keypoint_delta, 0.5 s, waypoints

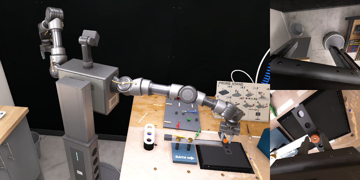R 590 949 1001, 0 100 0, 93 0 -36, 37. L -714 738 1725, 0 100 0, 92 0 -39, 110. Base. Camera 1083, 1 51 86, 100 -2 0

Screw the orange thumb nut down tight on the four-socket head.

R499500499511501476492501529 L500500500 B500500500
